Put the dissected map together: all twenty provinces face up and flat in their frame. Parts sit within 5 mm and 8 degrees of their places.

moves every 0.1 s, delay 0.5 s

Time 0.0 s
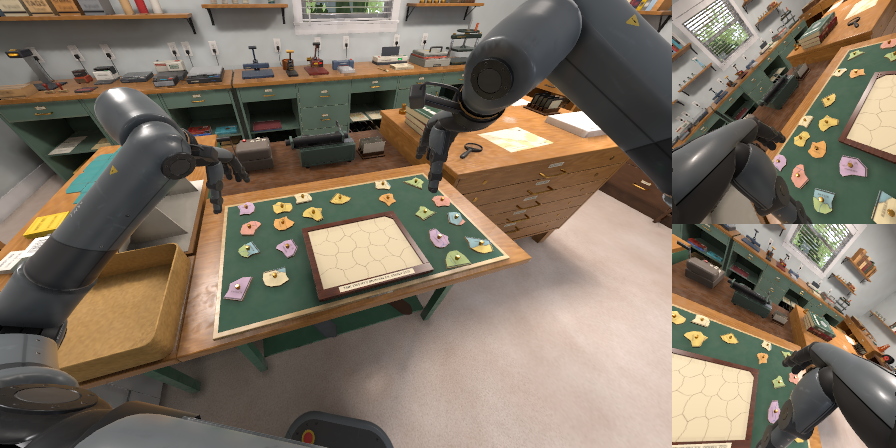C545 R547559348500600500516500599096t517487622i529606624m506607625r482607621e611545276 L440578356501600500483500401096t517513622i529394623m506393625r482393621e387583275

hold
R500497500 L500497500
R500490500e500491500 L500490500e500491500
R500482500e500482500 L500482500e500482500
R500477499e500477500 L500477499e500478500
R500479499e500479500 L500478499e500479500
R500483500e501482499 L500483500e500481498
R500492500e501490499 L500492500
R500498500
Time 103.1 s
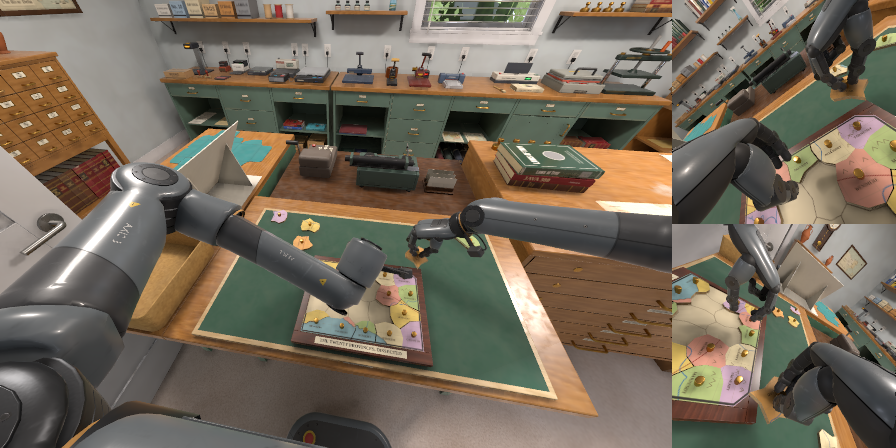C545 R560632349497600501413497550002t517538623i524556624m506556624r486543556e616542268 L515631338501600500491500400027t516475623i526431625m506432625r487460567e430554318

R469509463497472501500 L456507539500515500500
R476513471498478501500e489511516 L465511531500512500500
R484515480499485501500e491509512 L477514521500508500500
R490514488499491501500e491508510 L486514513500505500500
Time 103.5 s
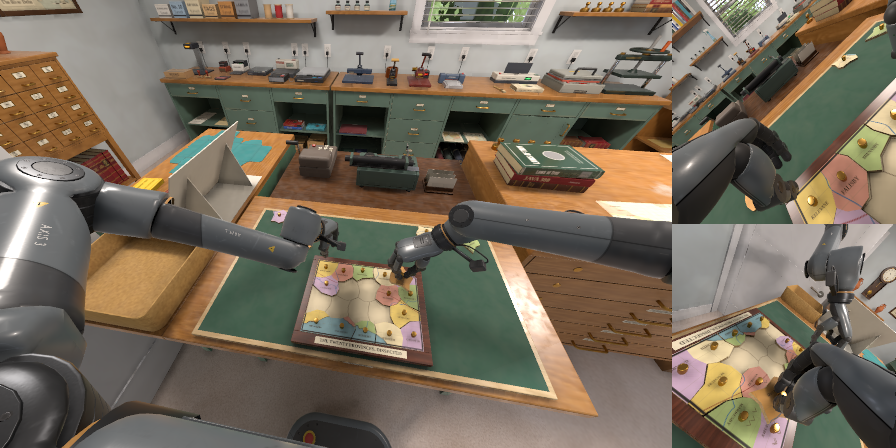C545 R544632330494600497400495504002t517538623i524556624m506556624r486543556e616544269 L492632358500600499465500406027t516475623i526431625m506432625r487460567e407546308

R495510494 L494511505
R498506498 L498506501
L500502500
hold
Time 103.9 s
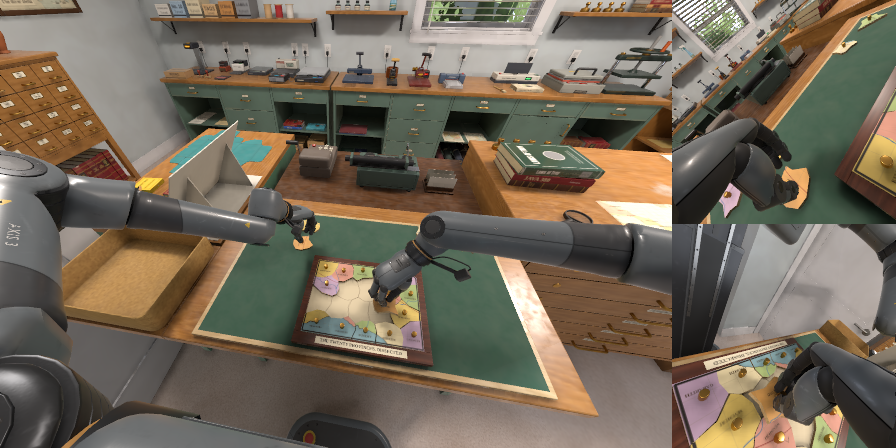C545 R532636315495600492406493466002t517538623i524556624m506556624r486543556e612549275 L475636373501600499447499415027t516475623i526431625m506432625r487460567e402542303

hold
R500501501500499501500 L500504500t500498500i500503500m500503500
R500503501499497502500 L500509500t500496500i500505500m500506500
R500505501 L500512500i500505500
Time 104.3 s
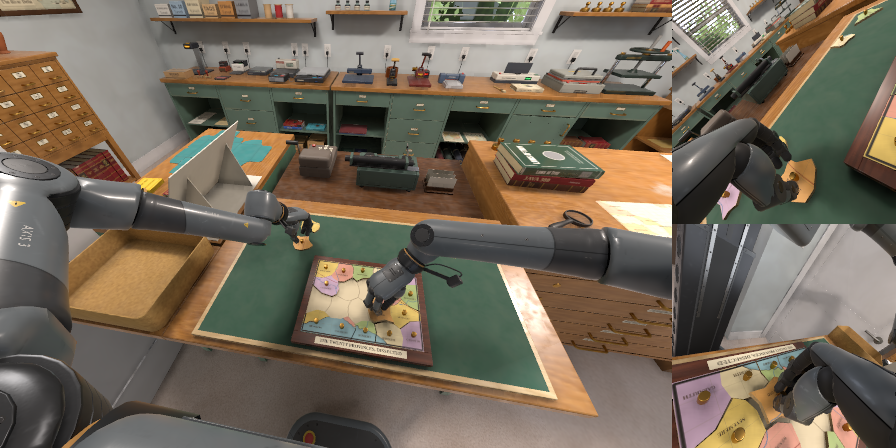C545 R530640313495599491408492461002t517538623i524556624m506556624r486543556e610552277 L472640376501600499444499417027t516475623i526431625m506432625r487460567e403543304

R500505501 L500512500t500496500i500505500m500506500
R500503503 L500508500501500500500t500496500i500505500m500506500
R501502503 L500504500i500505500m500506500
R501502502503500499500 Lt500496500i499505500m500506499
R500502499505500498500 Lt500496500i499505500m500506499
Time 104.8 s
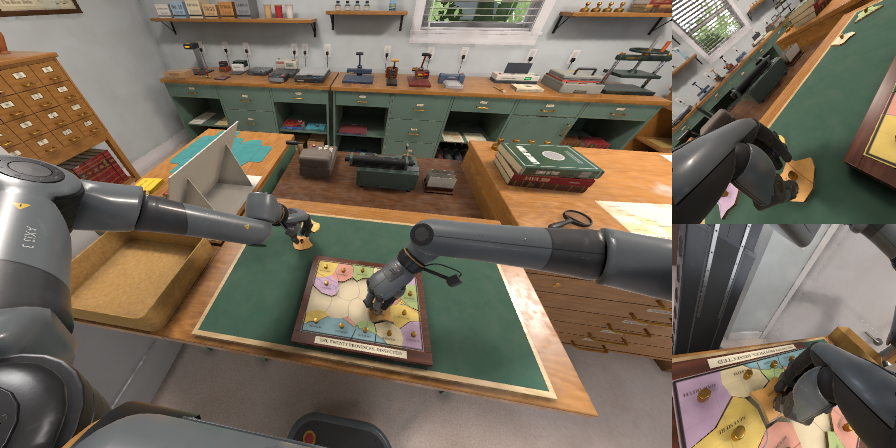C545 R530640314493599491409490460002t517538623i524556624m506556624r486543556e610553278 L472642376500600499444499417023t516473623i525434625m506434625r487460567e403545305

R501502498506500497500 Lt500496500i499506500m500505500
R503502497506500497500 Lt500501500i499506500
R503502497504500499500 Lt501496499i500502499m500501499
R502502498 Lt501491497i500503498m500502498r500500497
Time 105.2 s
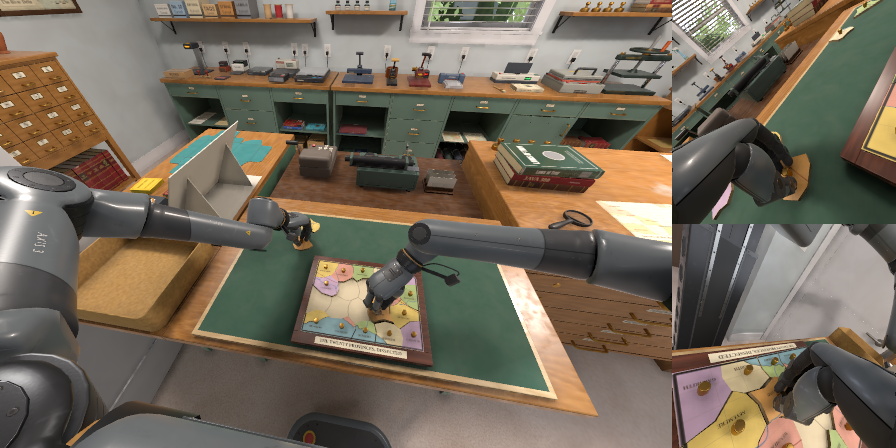C545 R530642314493599490409490459002t517538623i524556624m506556624r486543556e609554279 L472645376500600500444500417011t517469623i525440625m506442625r487460567e403548305

Lt502486496i500504497m500503497
Lr500500497
Lt501489497i499507498m500504498r500500497
Li499508497r500500497
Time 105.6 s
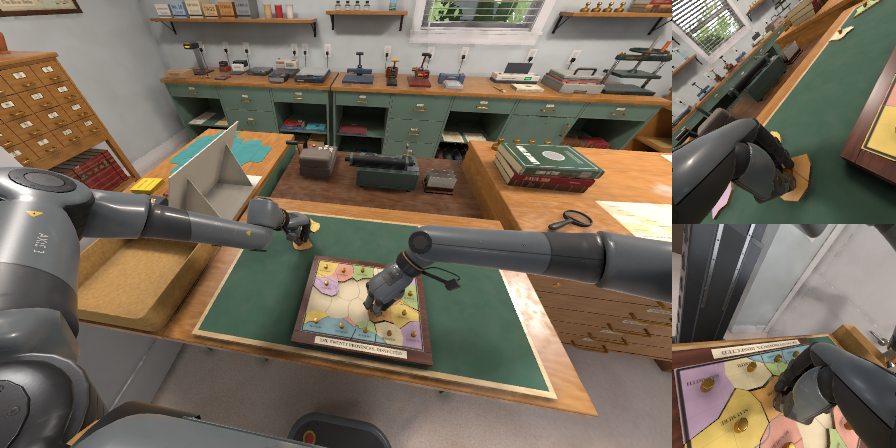C545 R530643314497600498409496459002t517538623i524557624m506556624r486543556e610552277 L472645376501600500444500417005t516467624i524445626m506447625r487460567e403548305

Rt501507498i500495499 Lr500500497
Rt500502499i500498499m500498499 L500497500r500500497
Rt500499500i500501500m500501500 L500494500
R500501500t500499500 L501492500r500499498
